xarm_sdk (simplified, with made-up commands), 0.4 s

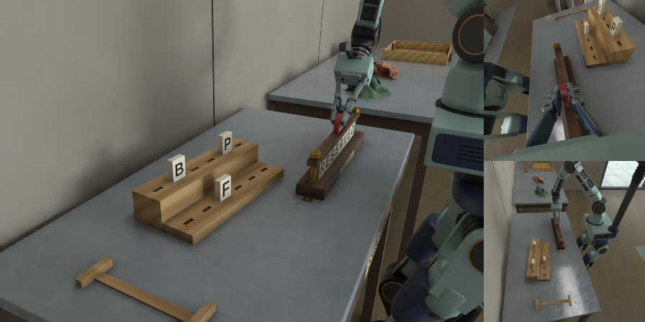R 330 -123 938, -1 74 -68, 100 0 -1, 13. Base. Camera 84 958 1292, 40 -82 -41, -89 -45 1
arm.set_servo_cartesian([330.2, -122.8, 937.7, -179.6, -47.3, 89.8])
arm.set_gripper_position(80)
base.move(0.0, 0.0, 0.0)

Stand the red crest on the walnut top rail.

arm.set_servo_cartesian([329.9, -123.8, 934.7, -179.7, -47.2, 89.9])
arm.set_gripper_position(247)
base.move(0.1, -0.1, 0.0)
